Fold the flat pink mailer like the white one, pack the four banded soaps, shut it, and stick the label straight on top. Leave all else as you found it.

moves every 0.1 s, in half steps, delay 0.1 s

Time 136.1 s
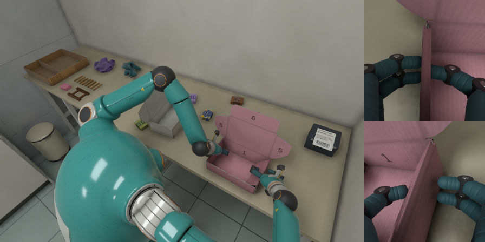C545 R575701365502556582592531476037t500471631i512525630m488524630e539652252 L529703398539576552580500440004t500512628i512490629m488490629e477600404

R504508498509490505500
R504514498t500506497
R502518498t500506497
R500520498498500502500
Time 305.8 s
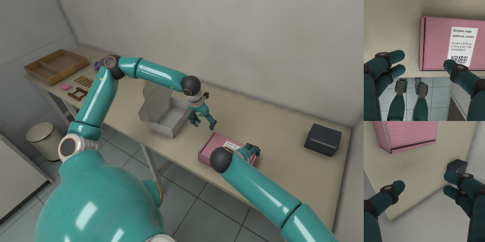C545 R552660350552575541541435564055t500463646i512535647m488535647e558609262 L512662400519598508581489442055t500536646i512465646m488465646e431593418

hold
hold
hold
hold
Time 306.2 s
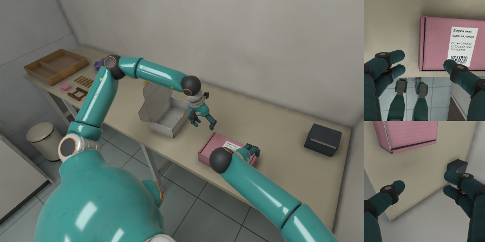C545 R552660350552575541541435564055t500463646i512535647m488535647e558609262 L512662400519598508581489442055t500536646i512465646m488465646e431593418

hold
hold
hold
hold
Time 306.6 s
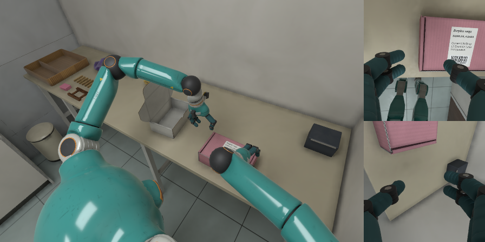C545 R552660350552575541541435564055t500463646i512535647m488535647e558609262 L512662400519598508581489442055t500536646i512465646m488465646e431593418

hold
hold
hold
hold
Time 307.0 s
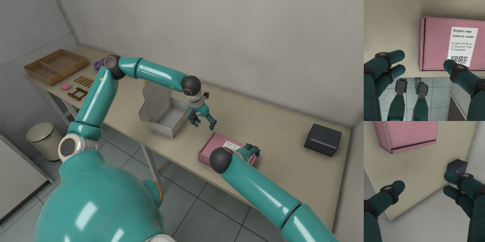C545 R552660350552575541541435564055t500463646i512535647m488535647e558609262 L512662400519598508581489442055t500536646i512465646m488465646e431593418

done
